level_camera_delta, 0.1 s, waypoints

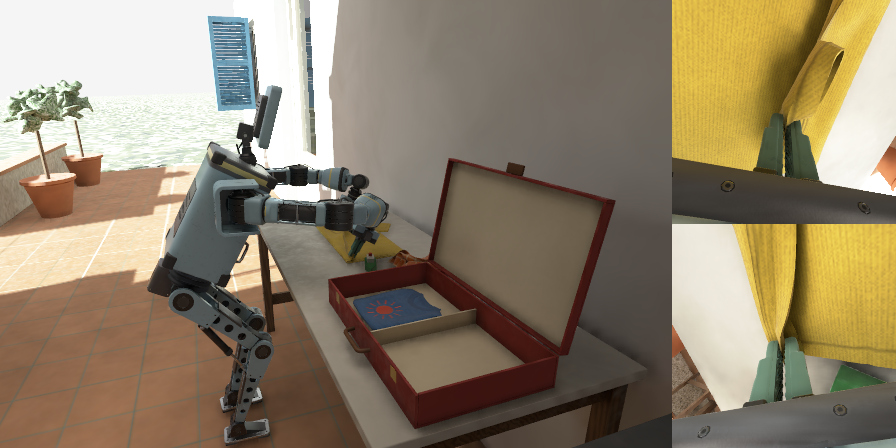R 46 647 1588, -49 85 -17, 81 52 27, 5. L 13 628 1945, -43 89 -14, -85 -45 -28, 5. Base. Camera 1480, -1 31 95, 100 3 0

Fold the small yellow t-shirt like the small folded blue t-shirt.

R501507501499500504502 L504520501499500504502 B500500500
